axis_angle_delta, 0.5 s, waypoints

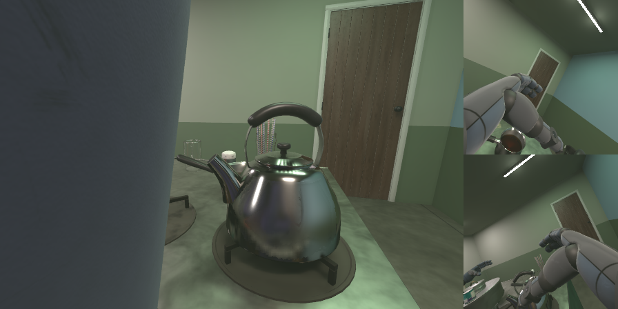R 452 -34 355, -35 91 -21, 82 41 39, 83, tips 17 -11 104, 26 92 107, 7 92 107. L 288 485 361, 83 -53 -20, -56 -76 -34, 83, tips 17 11 104, 26 -92 107, 7 -92 107. Camera 215 82 247, 49 85 -22, 87 -50 0

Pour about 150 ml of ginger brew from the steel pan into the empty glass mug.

right position: 0.0 0.0 0.0
left position: 0.7 0.2 -0.2; rotation: 0.88 0.18 -0.45 4.0; gripper: 5.7; thumb: 0.0 -1.7 0.2; index: 0.0 1.4 0.0; middle: 0.0 1.4 0.0
